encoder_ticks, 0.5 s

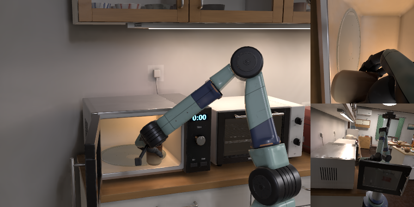R joints 73 21 44 115 -94 67 66, 291 -420 974, -59 -50 -64, 55 -82 14, 54, tips 15 8 124, 20 77 125, 4 77 125, -13 78 121, -28 73 109. Camera 668 911 1428, -28 -94 -18, -96 28 0
2883,2283,2554,3351,981,2807,2796,54,15,8,124,20,77,125,4,77,125,-13,78,121,-28,73,109

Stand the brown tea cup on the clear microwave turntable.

2919,2354,2524,3263,923,2763,2750,39,14,32,121,21,64,123,4,70,124,-12,76,121,-28,73,109
